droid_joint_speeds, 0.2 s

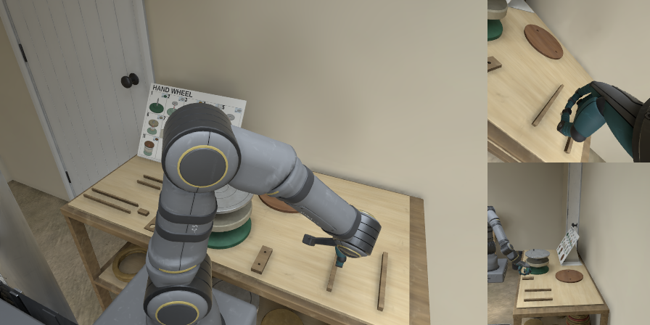R joints 60 3 5 130 55 36 -97, 334 -237 133, 0 0 -100, 100 -3 0, 2, tips 14 27 90, 17 47 92, 5 38 53. Torso joints 509. Base. Camera -190 -218 701, 77 33 -55, 41 -91 2

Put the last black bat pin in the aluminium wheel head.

[-0.37, -0.46, 0.35, 0.28, -0.23, -0.58, 1.26, 1.00, 0.000, 0.000, 0.000, 0.000, 0.000, 0.000, 0.000, 0.000, 0.000, 0.000, 0.000, 0.000, 0.00]
